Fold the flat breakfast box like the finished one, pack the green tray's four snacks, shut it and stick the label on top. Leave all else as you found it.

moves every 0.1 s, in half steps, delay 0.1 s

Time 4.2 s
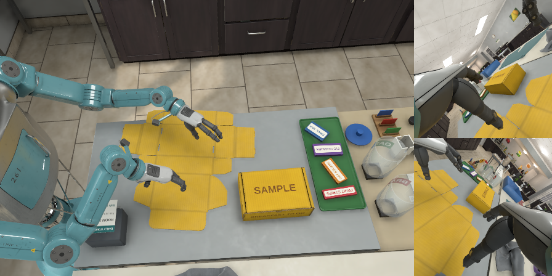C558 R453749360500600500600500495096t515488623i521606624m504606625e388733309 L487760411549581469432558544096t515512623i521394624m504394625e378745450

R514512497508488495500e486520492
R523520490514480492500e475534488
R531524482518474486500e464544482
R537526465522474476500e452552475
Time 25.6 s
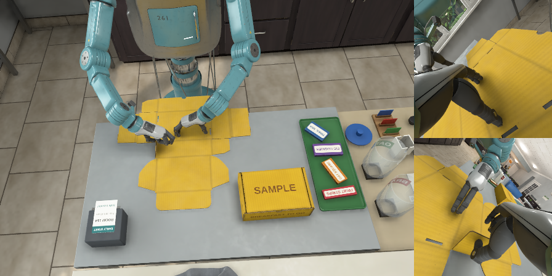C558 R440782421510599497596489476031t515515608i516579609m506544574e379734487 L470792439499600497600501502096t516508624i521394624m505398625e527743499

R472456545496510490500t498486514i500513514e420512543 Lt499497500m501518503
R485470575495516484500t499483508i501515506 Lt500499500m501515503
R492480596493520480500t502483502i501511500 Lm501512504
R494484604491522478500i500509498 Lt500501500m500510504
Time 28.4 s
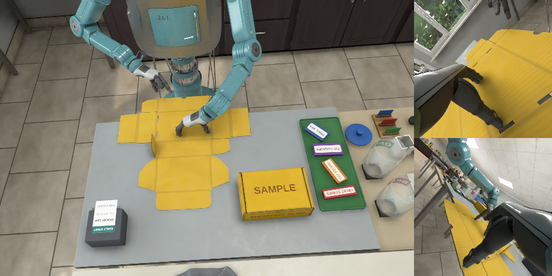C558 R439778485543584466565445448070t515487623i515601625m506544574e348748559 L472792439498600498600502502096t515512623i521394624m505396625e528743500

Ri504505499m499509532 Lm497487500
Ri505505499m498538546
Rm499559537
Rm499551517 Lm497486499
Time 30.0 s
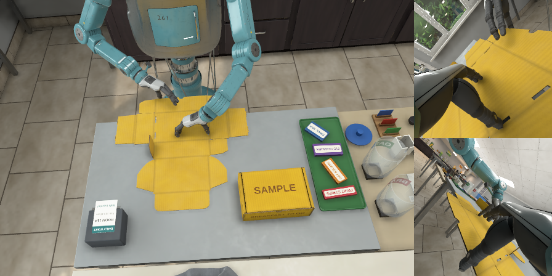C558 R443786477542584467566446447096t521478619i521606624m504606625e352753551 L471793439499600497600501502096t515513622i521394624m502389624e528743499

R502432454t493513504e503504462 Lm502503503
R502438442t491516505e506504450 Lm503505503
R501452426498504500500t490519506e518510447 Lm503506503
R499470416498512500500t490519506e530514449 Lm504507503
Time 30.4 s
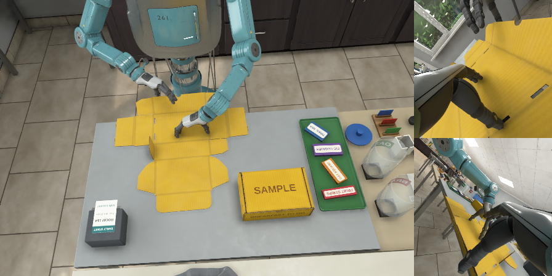C558 R443774467542584466565446446096t518485622i521606624m504606625e355754543 L471793439499600497600501503096t515513622i521394624m500388624e528743500

R497492416498516500500t492514503e538520461 Lt500499500m504508503
R497504422498518498500t494510502 Lt500497501m505509504
R497514434498516500500 Lt500496501m505510504
R496514452498512500500t496506501 Lt500495501m506511504
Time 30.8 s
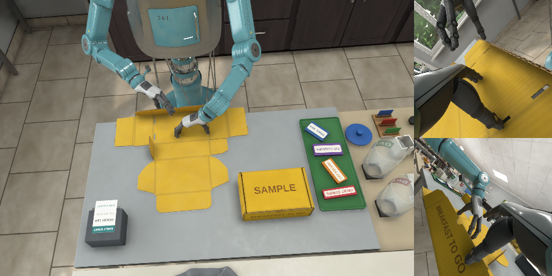C558 R443773453539584462559446440096t513492624i521606624m504606625e361758538 L471793438498600497600502503096t516513622i521394624m501388624e528743500

R496502494498502500500t497505501 L506536510t500495501m506512504
R497488536496492498500t497503500 Lt500494501m507514504
R490490562494488496500t498501500 Lt500494501m507515504
R479500567492490494500t499498499 Lt500496501m506516504
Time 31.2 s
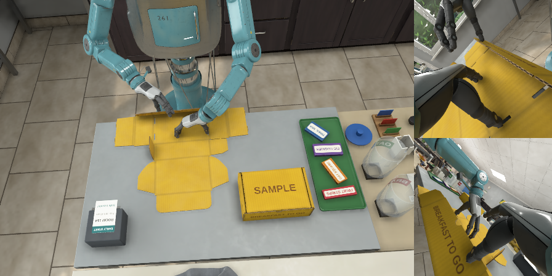C558 R442772457540583461559444442096t511496625i521606624m504606625e360757541 L471792438499600497600501503096t516509623i521394624m503388624e527743499

R462514557490494492500t501496499 Lm506517504
R444524542488496488500t501495499 Lm506517504
R425534523490498488500t502496499 Lm506518504
R420538509492500492500t502496499
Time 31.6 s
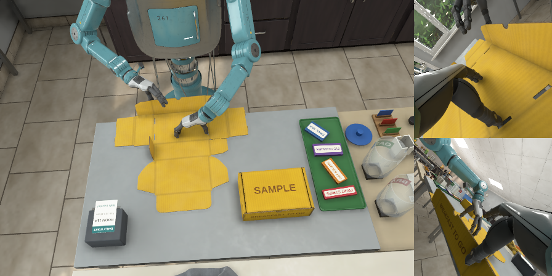C558 R434775466547577457556436447096t513491624i521606624m504607625e349751549 L470792438499600497600501503096t516509623i521394624m503390624e527743499

R444524500494500496500t502497499 Lm506519504
R478508497 Lm506519504
Rt501499500 Lt499497500m506520503
hold
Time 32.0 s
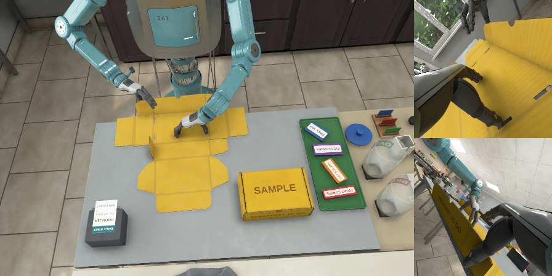C558 R424779466549574454555433450096t515487623i521606624m504607625e338740547 L470792438499600497600502503096t516509623i521394624m503390625e527743499

Lm506521503
Lm506521504
Lm507522504
R502500500
Lm506523503
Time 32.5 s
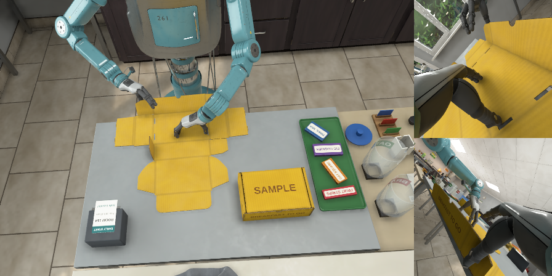C558 R425779466549574454555433450096t515488623i521606624m504607625e338740547 L470792438499600497600502503096t516508623i521394624m504391625e527743499

R502500500 Lt500498501m505522503
hold
hold
Lm502515503
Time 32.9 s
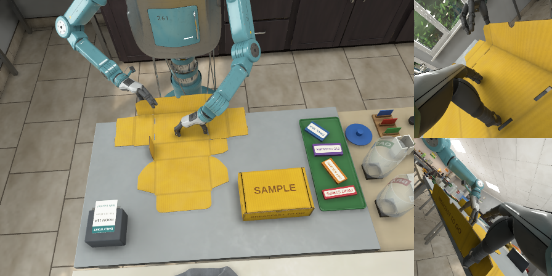C558 R425779467549574454555433450096t515488623i521606624m504607625e338740547 L470792438498600497600502503095t515507623i521394624m508399625e527743499

Lt501502500m501512503
Lt501503500m500510503
Lt501503499m500508503
R498502494500500498500 Lt500503499m501507504
R491502482498496496500 Lt500503499m501506503
R485502469496492494500 Lt499502500m500505503
R484498459496488496500 Lm500504503
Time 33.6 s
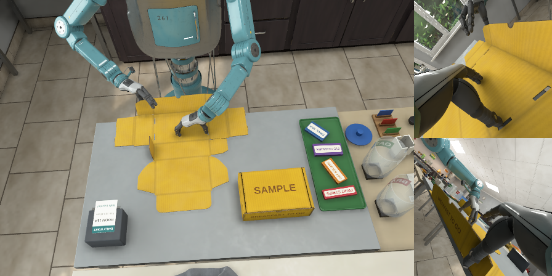C558 R424779466550573454554432451096t515488623i521606624m504607625e337739545 L470792439498600497600502502096t516511623i521394624m507399626e527743499

R492494456496484496500 Lt500501500m500503503
R508486450498478498500 Lm499502503
R526480451500470500500 Lm499501503
R542478460500464500500 Lm498500503
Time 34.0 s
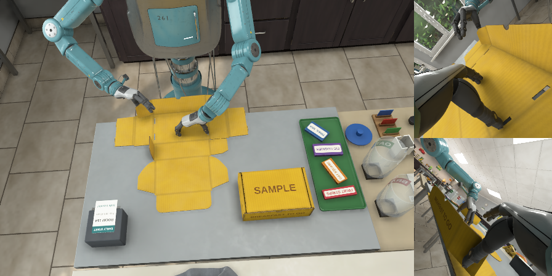C558 R424777457558570458557429459096t517487623i521606624m504606625e333730527 L470792439498600497600502502096t515512623i521394624m507399626e527743499

R555482474502462500500t498502501 Lm498499502
R564486491502460500500t498503501 Lm498498502
R566492505500460500500 Lm497497502
R561500520500462500500t499504501 Lm497497502
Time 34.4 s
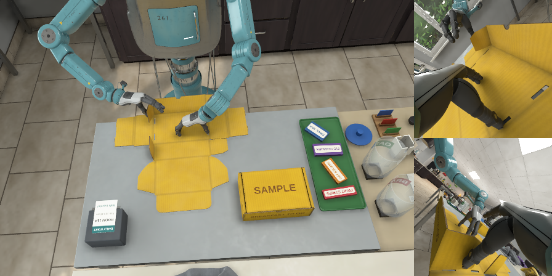C558 R436773453567570478567429478096t515486622i521606624m504607625e340721504 L471792439498600498600502501096t515513623i521394624m506398626e528743499

R555508532500468500500 Lm497496502
R545514538500474500500 Lm496496502
R534518539502480500500 Lm496495502
R523522537502484500500 Lm496494502
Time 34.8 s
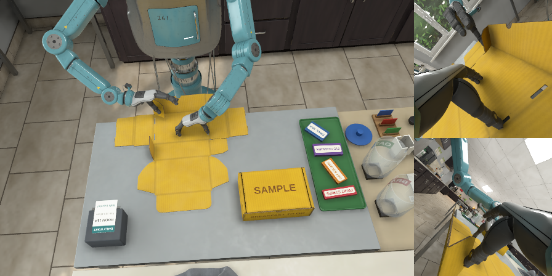C558 R447774461570571492570429493096t514489623i521606624m504607625e346721497 L471792439498600498600502501096t515513623i521394624m505397626e528743499

R515522531500488500500
R507516518t501501500 Lm496493501
Rt502500500 Lm496493501
R500504498502500500500 Lm496492501
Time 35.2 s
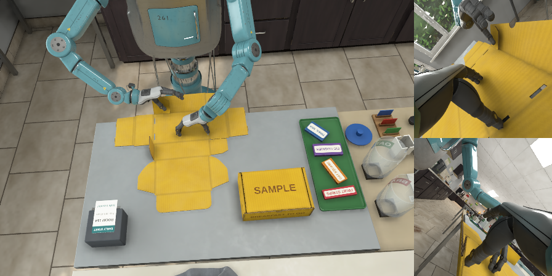C558 R450777467571571497571429498096t513490623i521606624m504607625e348723497 L471792439498600498600502501096t515513623i521394624m505396626e528743499

R496500492502502500500t504499500
R487488471502510498500t504499500 Lm496492500
R472476451502520498500 Lm496491500
R458474446500528500500t502499499
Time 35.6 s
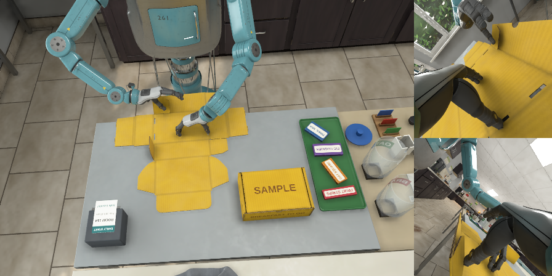C558 R449776466570571496571429496096t515489623i521606624m504607625e347722497 L471792439498600498600502501096t515513623i521394624m505396625e528743499

R450480450500534500500
R439488462500536500500t499499500
R427494473500534500500 Lt500499500m497498502
R416494489502520504500 Lm498501503
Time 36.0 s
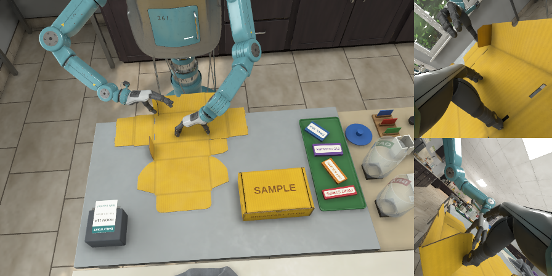C558 R439772456568571480568430480096t517488622i521606624m504607625e340721505 L471793439498600498600502501096t515513623i521394624m502387624e528743499

R410496504500506508500t499500500 Lm499504503
R407502520493498518500 Lm500506503
R409514534485500527500 Lt500498501m500507504
R416526547475504537500 Lm500509504
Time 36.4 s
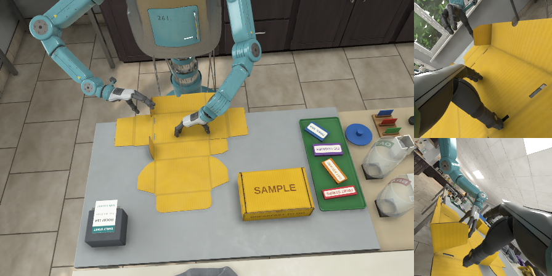C558 R418771457559576472573435477096t515488623i521606624m504606625e328712518 L471793439498600498600502501096t515513622i521394624m502386624e528743500

R424534553468506541500 Lm501510504
R434534549470508539500 Lt500497500m501511503
R442532544473508537500 Lt500496500m501512503
R448532538475506535500 Lt500496501m501513504
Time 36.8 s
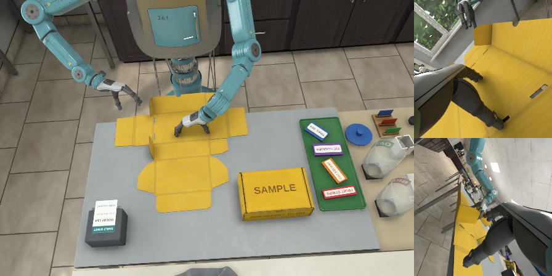C558 R403777466538581455586451484096t515488623i521606624m504606625e323707529 L471793439498600498600502501096t515513623i521394624m503387624e528743499

R455536530473502533500 Lt500494502m501514504
R459542524473502531500 Lt500493502m501515504
R459550518471502533500 Lt500493502m502516504
R458568510464500539500 Lt500493502m502518504
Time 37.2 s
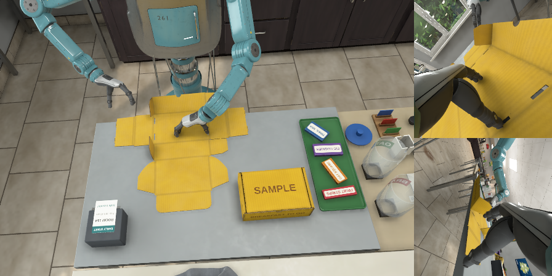C558 R392783472517577438594469489096t515488623i521606624m504606625e321705538 L471793439499600498600501502096t515511623i521394624m503388624e527743499

R462572504467498537500e509544514 Lt500494501m502519504
R476546501479498521500 Lt500496501m502519504
Lt500497500m502520504
R500502498500500502500 Lt500498500m502521504
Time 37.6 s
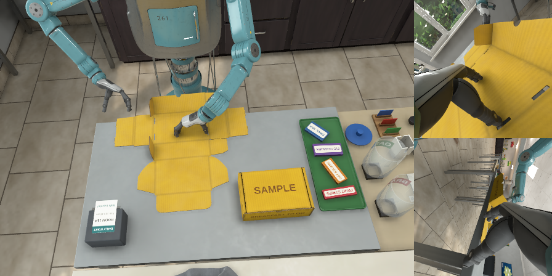C558 R385795474502564423599489494096t515488623i521606624m504606625e322712541 L470793439499600498600501502096t515509623i521394624m504389624e527743499

hold
Lt500497501m502522504
Lm502523504
Lm502523504
Lt500497500m502524503
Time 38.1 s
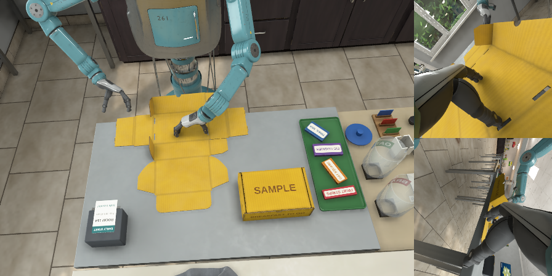C558 R385795474502564423599489493096t515488623i521606624m504607625e322712541 L470792439498600498600502502096t515510623i521394624m504390624e527743499

Lm502524503
Lt500498500m502525503
Lm502525503
Lm502526503
hold
Lm502526503
Lm502527503
hold
Lm502528503
hold
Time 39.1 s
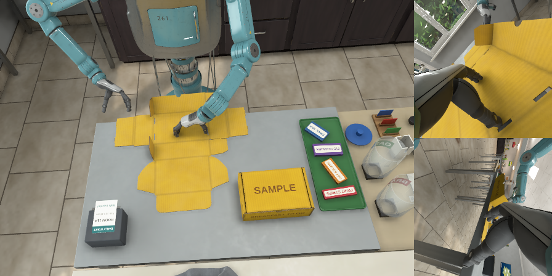C558 R385795474502564423599489493096t515488623i521606624m504606625e322712541 L469792439498600498600502502096t515510623i521394624m504392625e527743499

hold
Lm502529503
hold
Lm503529503
hold
Lm503529503
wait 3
Lm502529502
hold
hold
Lm502530502
hold
hold
L518534513
L517530515
L517530517t500501500m502527501
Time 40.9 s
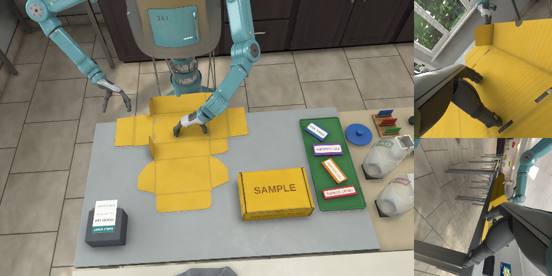C558 R385795474502564423599489493096t515488623i521606624m504607625e322712541 L469792439498600498600502502096t516508623i521394624m504396626e527743499

L515532515505502484500t500504500m501522500
L515534515505504484500m501517500
L516534513m501513501
L518538513507502486500m502510502
